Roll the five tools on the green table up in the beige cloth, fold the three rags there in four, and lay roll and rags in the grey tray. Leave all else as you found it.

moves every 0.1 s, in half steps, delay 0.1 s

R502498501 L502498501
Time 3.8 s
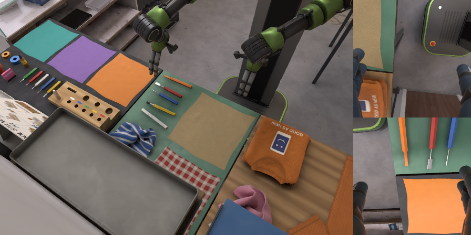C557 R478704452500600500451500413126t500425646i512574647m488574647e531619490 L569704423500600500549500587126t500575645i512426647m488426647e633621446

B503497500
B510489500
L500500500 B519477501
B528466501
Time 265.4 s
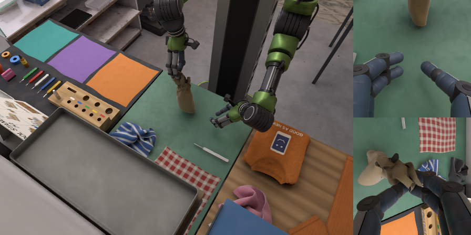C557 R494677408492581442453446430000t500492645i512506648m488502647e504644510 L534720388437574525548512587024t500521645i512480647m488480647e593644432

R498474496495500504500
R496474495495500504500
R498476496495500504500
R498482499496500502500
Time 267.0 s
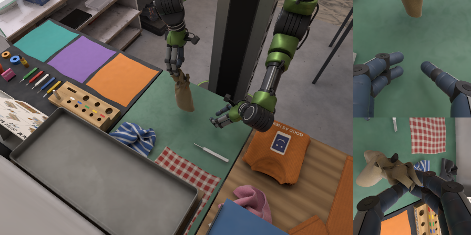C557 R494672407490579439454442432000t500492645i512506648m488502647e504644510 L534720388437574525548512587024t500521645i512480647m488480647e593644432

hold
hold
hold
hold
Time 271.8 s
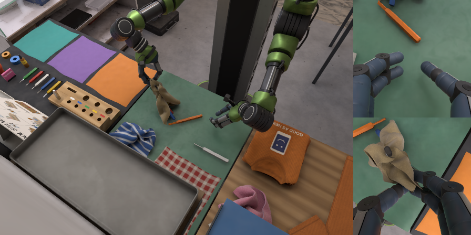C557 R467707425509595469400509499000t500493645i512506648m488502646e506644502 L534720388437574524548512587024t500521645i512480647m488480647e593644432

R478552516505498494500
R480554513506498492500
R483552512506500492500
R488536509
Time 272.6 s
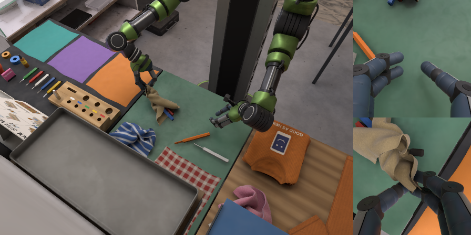C557 R462719428515595473401515498000t500493645i512506648m488502646e500645497 L534720388437574524548512587024t500521645i512480647m488480647e593644432

hold
hold
hold
hold
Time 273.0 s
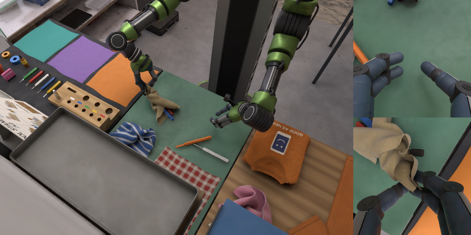C557 R462719428514595473401515498000t500493645i512506648m488502646e500645497 L534720388437574525548512587024t500521645i512480647m488480647e593644432

hold
hold
hold
hold
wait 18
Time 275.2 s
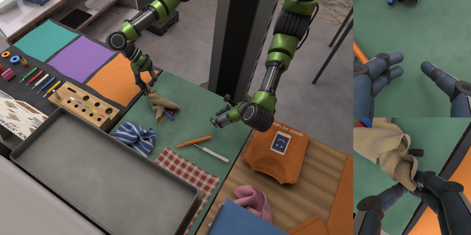C557 R462719428514595473401515498000t500493645i512506648m488502646e500645497 L534720388437574524548512587024t500521645i512480647m488480647e593644432

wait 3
L472494504493504492500
L447488507489508484500
L426484509484512478500
L423486509485512476500
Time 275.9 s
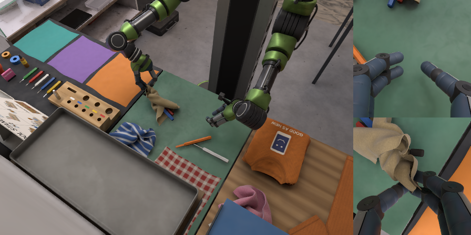C557 R462719428514595473401514498000t500493645i512506648m488502646e500645497 L529719389442578523551513585024t500521645i512480647m488480647e592643432

L423488509484512475500
L426492509485512476500
L429494511486510479500
L432498511488508483500
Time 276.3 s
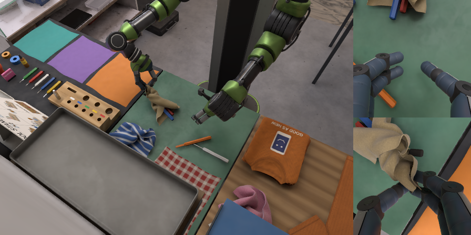C557 R462719428514595473401514498000t500493645i512506648m488502646e500645497 L514718390458589519560512579024t500521645i512480647m488480647e583642427

L432502511488506486500
L433504512490506487500
L434508510491504486500
L436510509491504486500
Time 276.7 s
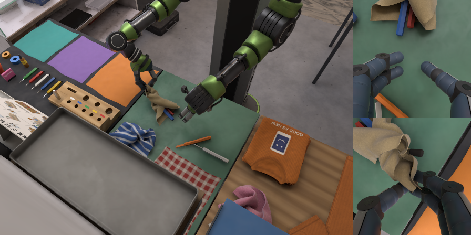C557 R462719428514595473401514498000t500493645i512506648m488502646e500645497 L502719392467593514564511576024t500521645i512480647m488480647e573638423

L437514510491504486500
L442514511491506488500
L461510508494504491500
hold
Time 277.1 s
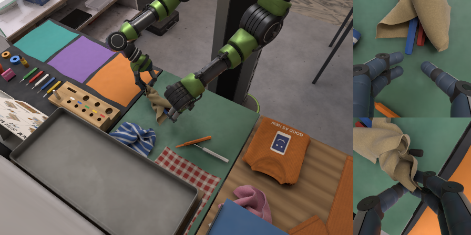C557 R462719428514595473401515498000t500493645i512506648m488502646e500645497 L492722393475596510567510574024t500521645i512480647m488480647e561633419

hold
hold
hold
L502498501
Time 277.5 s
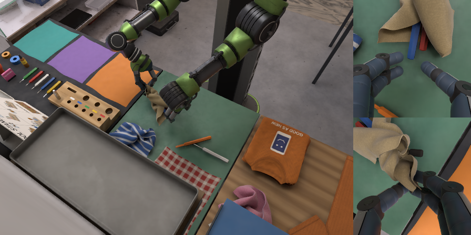C557 R462719428514595473401515498000t500493645i512506648m488502646e500645497 L492722393475596510567510574024t500521645i512480647m488480647e560632419

hold
L499500502498500499500t500497500i500503500m500503500
L491506506492504494500t500497499i500503499m500504499
L483514510486508489500t500497500i500503500m500502500
L479518511479512484500t500496499i500503499m500504499
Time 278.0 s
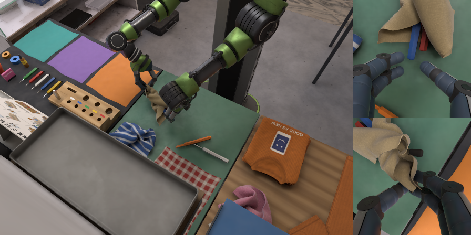C557 R462719428514595473401515498000t500493645i512506648m488502646e500645497 L491723394477597508568510573019t500519645i512482646m488483647e557631419

L482520511479510484500t500500501i500501500m500500501
L486516509484508488500m500499500
L492516507m500499500
L498514503
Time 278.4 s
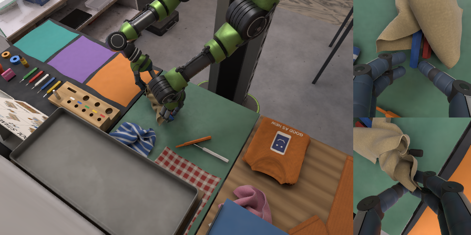C557 R462719428514595473401515498000t500493645i512506648m488502646e500645497 L487726395486599498573511568018t500518646i512483646m488483647e549626419

L502512501
L502510501
L502508501
hold
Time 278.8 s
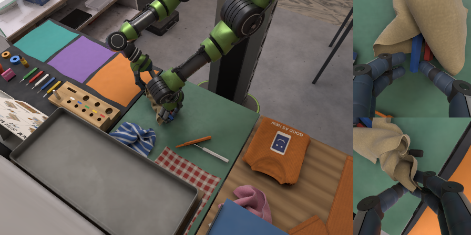C557 R462719428514595473401515498000t500493645i512506648m488502646e500645497 L487729395486599498573512567018t500518646i512483646m488483646e545623417

hold
hold
hold
hold
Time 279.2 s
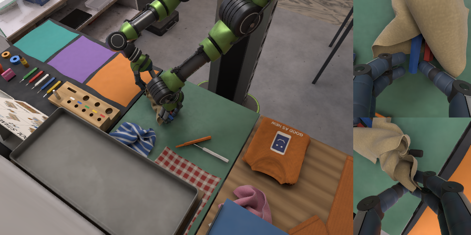C557 R462719428514595473401515498000t500493645i512506648m488502646e500644497 L487729395486599498573511567018t500518646i512483646m488483646e545623417

hold
Lt500500499
hold
hold
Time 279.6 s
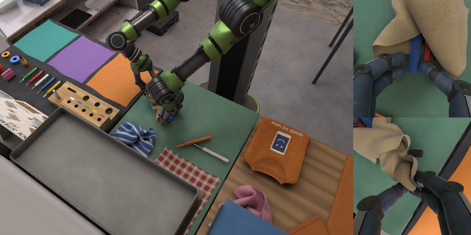C557 R462719428514595473401515498000t500493645i512506648m488502646e500645497 L487729395486599498573511567018t500518645i512483646m488483646e545623417

L502500501t500496500i500504500m500505500
hold
Lt500497501
Li500504501
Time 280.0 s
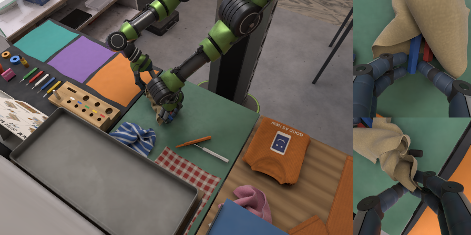C557 R462719428514595473401515498000t500493645i512506648m488502646e500645497 L487729395486599498573512567012t500515645i512486646m488486647e544622417

Lt500502501i500504501m500500499
L503500502t500502500i500505500
Lt500496499i500502499m500503499
Lt500491497i500505497m500507498
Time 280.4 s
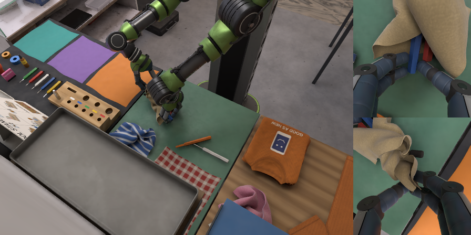C557 R462719428514595473401515498000t500493645i512506648m488502646e500645497 L486729395486599498573512567011t500516645i512488647m488487646e545622417

Lt500486495i500507496m500510497
Li500509496m500510497
hold
Lm500510496
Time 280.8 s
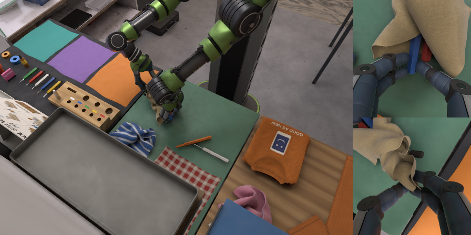C557 R462719428514595473401515498000t500493645i512506648m488502646e500645497 L487729395486599498573512567008t500513645i512488646m488488646e545622417

hold
hold
hold
hold
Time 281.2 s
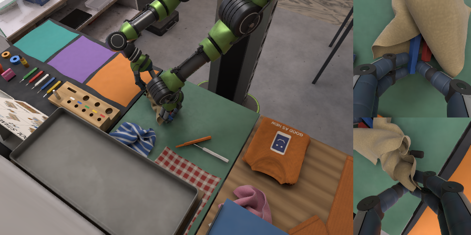C557 R462719428514595473401515498000t500493645i512506648m488502646e500645497 L487729395486599498573512567008t500513645i512488646m488488646e545622417

hold
L503500502
L504500501
L507500498
L509498494
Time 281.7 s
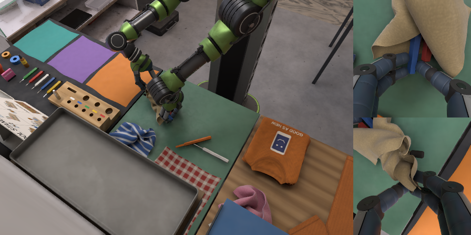C557 R462719428514595473401515498000t500493645i512506648m488502646e500645497 L487729395486599498573512567008t500513645i512488646m488488646e545622417

L512498491
L514498488
L517496488
L519496485
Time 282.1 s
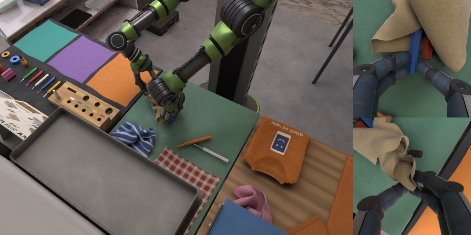C557 R462719428515595473401515498000t500493645i512506648m488502646e500645497 L488729393486599498573512567008t500513645i512488646m488488646e547624417

L519496485
L520494483
L523494483499498502500
L529492479499496502500
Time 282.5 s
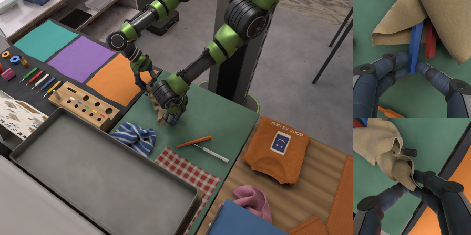C557 R462719428515595473401515498000t500493645i512506648m488502646e500645497 L492728391486599498573512567008t500513645i512488646m488488646e551627417

L531492476500494500500
L535492474500494500500
L537492471500494500500
L534494475500494500500
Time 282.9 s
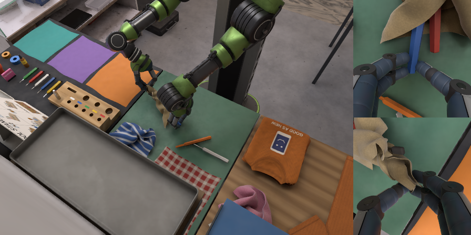C557 R462719428515595473401515498000t500493645i512506648m488502646e500645497 L497727386486599498571512570008t500513645i512488646m488488646e557630417

L522494484
L509496494
hold
hold
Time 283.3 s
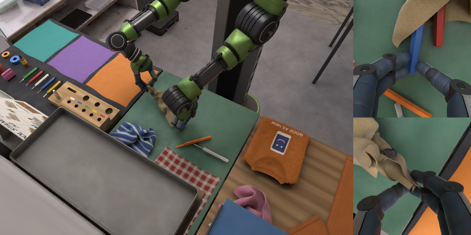C557 R462719428514595473401515498000t500493645i512506648m488502646e500645497 L499727384486599498569512571008t500513645i512488646m488488646e559631417

hold
hold
hold
hold
hold
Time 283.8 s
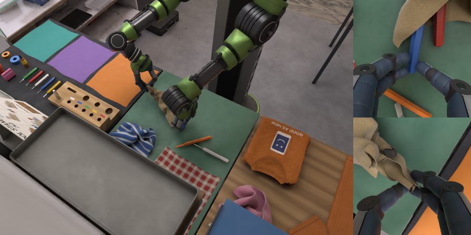C557 R462719428515595473401515498000t500493645i512506648m488502646e500645497 L499727384486599497569512571008t500513645i512488646m488488646e559631417

hold
hold
hold
hold
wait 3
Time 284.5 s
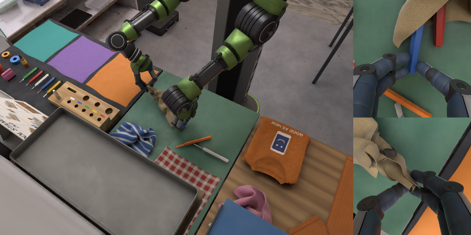C557 R462719428515595473401515498000t500493645i512506648m488502646e500645497 L499727384486599497569512571008t500513645i512488646m488488646e559631417

hold
Lt500489496i500509496m500511496
hold
hold
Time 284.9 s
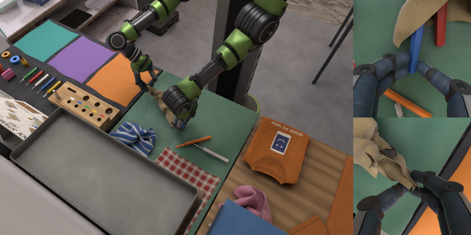C557 R462719428514595473401515498000t500493645i512506648m488502646e500645497 L499727384486599497569512571008t500513645i512488646m488488646e559631417

hold
hold
hold
hold
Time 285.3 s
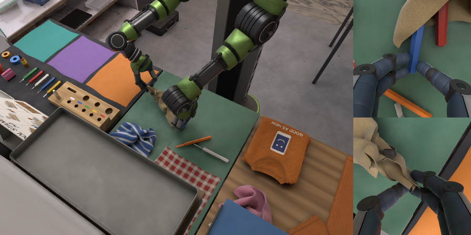C557 R462719428514595473401515498000t500493645i512506648m488502646e500645497 L499727384486599497569512571008t500514645i512489646m488488646e559631417

hold
hold
hold
hold
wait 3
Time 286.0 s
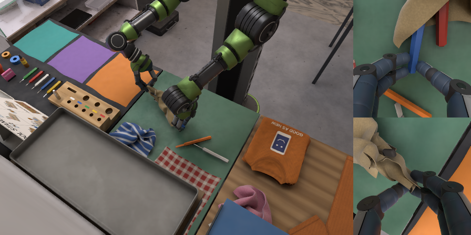C557 R462719428514595473401515498000t500493645i512506648m488502646e500645497 L499727384486599497569512571008t500514645i512489646m488488646e559631417

hold
hold
hold
hold
hold
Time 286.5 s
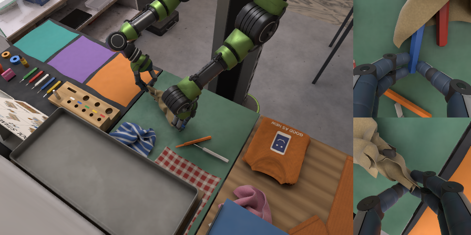C557 R462719428514595473401515498000t500493645i512506648m488502646e500645497 L499727384486599497569512571008t500514645i512489646m488488646e559631417

hold
hold
hold
hold
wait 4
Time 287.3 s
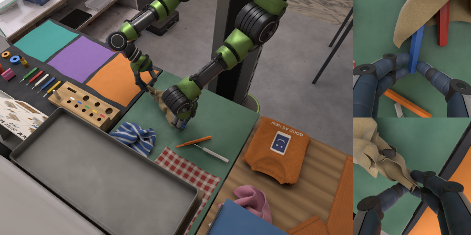C557 R462719428514595473401515498000t500493645i512506648m488502646e500645497 L499727384486599497569512571008t500514645i512489646m488488646e559631417

hold
hold
hold
Li500507497m500511495
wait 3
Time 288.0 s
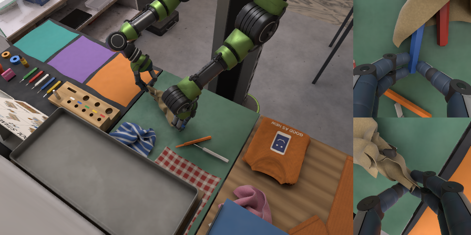C557 R462719428514595473401515498000t500493645i512506648m488502646e500645497 L499727384486599497569512571008t500514645i512489646m488489646e559631417

hold
hold
hold
hold
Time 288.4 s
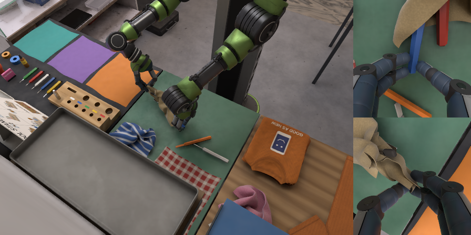C557 R462719428514595473401515498000t500493645i512506648m488502646e500645497 L499727384486599497569512571008t500514645i512489646m488489646e559631417

hold
hold
hold
hold
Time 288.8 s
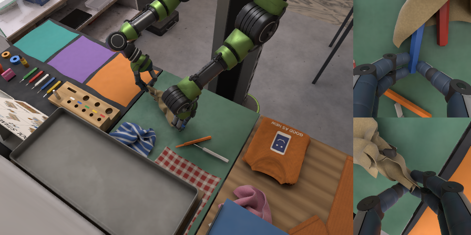C557 R462719428514595473401515498000t500493645i512506648m488502646e500645497 L499727384486599497569512571008t500514645i512489646m488489646e559631417

hold
hold
hold
hold
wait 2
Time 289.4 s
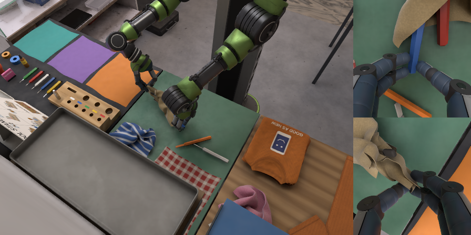C557 R462719428514595473401515498000t500493645i512506648m488502646e500645497 L499727384486599497569512571008t500514645i512489646m488489646e559631417

hold
hold
hold
hold
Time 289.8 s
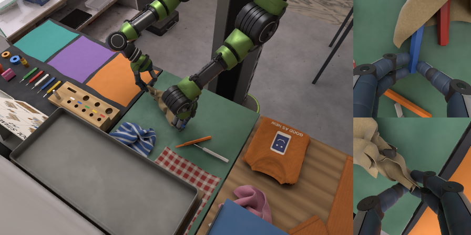C557 R462719428514595473401515498000t500493645i512506648m488502646e500645497 L499727384486599497569512571008t500514645i512489646m488489646e559631417

hold
hold
hold
hold
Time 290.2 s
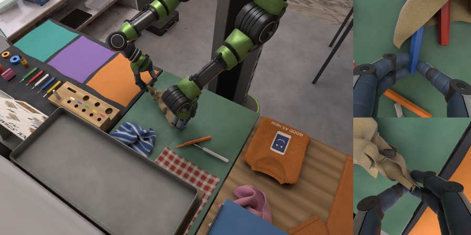C557 R462719428514595473401515498000t500493645i512506648m488502646e500645497 L499727384486599497569512571008t500514645i512489646m488489646e559631417

hold
hold
hold
hold
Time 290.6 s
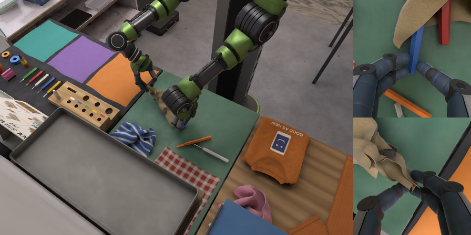C557 R462719428514595473401515498000t500493645i512506648m488502646e500645497 L499727384486599497569512571008t500514645i512489646m488489646e559631417

hold
hold
hold
hold
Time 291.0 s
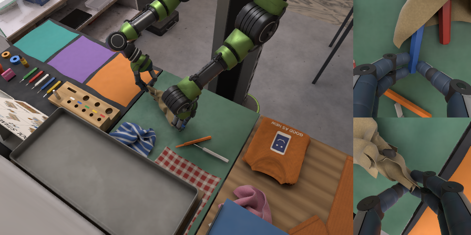C557 R462719428514595473401515498000t500493645i512506648m488502646e500645497 L499727384486599497569512571008t500514645i512489646m488489646e559631417

hold
hold
hold
hold
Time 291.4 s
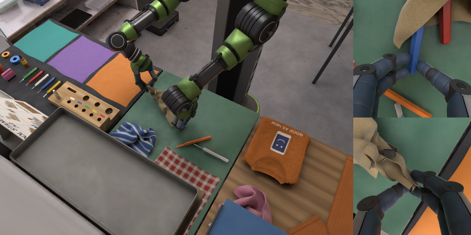C557 R462719428514595473401515498000t500493645i512506648m488502646e500645497 L499727384486599497569512571008t500514645i512489646m488489646e559631417

hold
hold
hold
hold
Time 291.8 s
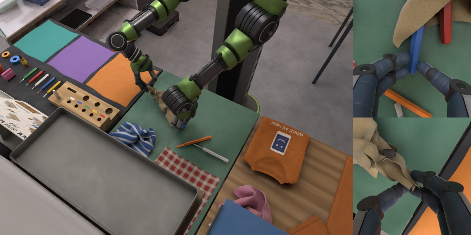C557 R462719428514595473401515498000t500493645i512506648m488502646e500645497 L499727384486599497569512571008t500514645i512489646m488489646e559631417

hold
hold
hold
Lt500488495i500506498
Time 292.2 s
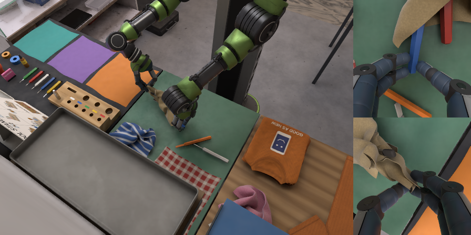C557 R462719428514595473401515498000t500493645i512506648m488502646e500645497 L499727384486599497569512571008t500514645i512489646m488489646e559631417

hold
hold
hold
hold
